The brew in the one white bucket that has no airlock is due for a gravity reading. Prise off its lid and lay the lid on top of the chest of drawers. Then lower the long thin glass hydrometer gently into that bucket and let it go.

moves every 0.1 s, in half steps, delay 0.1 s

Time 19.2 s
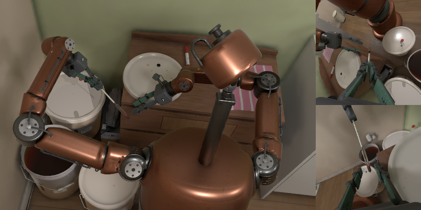C557 R518846468426567490511527596046e653794468 L466826475559581492419558490005e420781392

R552452507 L386562450514500537500
R540462506 L386564450514500537500
R524478502 L386566450514500537500e491550422
L384566451514500537500
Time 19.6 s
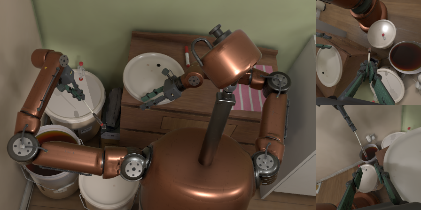C557 R525839469426567490511526596046e660792465 L446837466540592500409540495005e417792378

L386566453514500537500
L387568454514500537500
L398576460512500535500
L417588467511500534500e509530432
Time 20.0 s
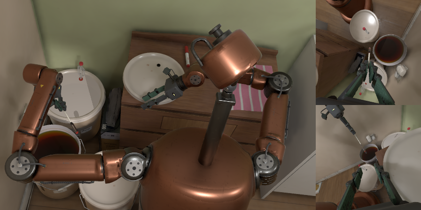C557 R525839469426567489510527596046e661791465 L427849458520598509402520497005e417800364

L444602477510500530500
L468614487510500527500
L486606494508500520500
L499584499506500514500
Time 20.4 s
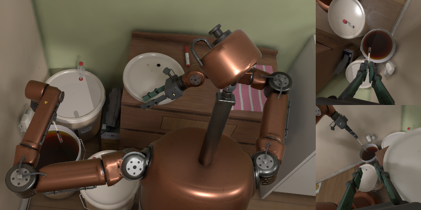C557 R525839469426567490510527596046e661792465 L419867455503599514400504498005e419804356

L501552501503500509500
L503524500
L501508499501500501500
hold
